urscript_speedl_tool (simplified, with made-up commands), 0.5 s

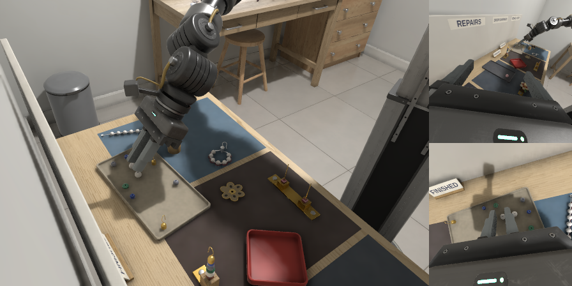R -136 457 469, -51 79 -34, -55 0 83, 19. L 359 293 14, -88 24 41, 43 7 90, 110. Base. Camera 507, 3 65 76, 100 -4 0

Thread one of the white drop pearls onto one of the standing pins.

right: speedl(in_tool([-0.033, 0.002, 0.047, 0.00, 0.00, 0.00]), a=5)
right: rq_move(212)
left: speedl(in_tool([0.000, 0.000, 0.000, 0.00, 0.00, 0.00]), a=5)
left: rq_move(0)
set_base([0.000, 0.000, 0.000])
